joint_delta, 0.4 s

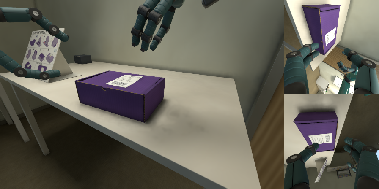R joints 98 54 -54 105 -86 77 97, 497 -16 198, 9 44 -89, -91 39 10, 66, tips 0 -43 145, 12 41 147, -12 41 147. L joints 24 59 8 134 -104 55 5, 469 189 176, 58 -67 -46, 44 -22 87, 65, tips 0 42 146, 12 -41 147, -12 -41 147. Torso joints 417. Base. Head 0 24. Camera 192 0 202, 91 0 -41, 0 -100 0

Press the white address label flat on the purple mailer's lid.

R495427458394433469457501t500500500i500500500m500500500 L499500500501499500500501t500500500i500500500m500500500 B500500500
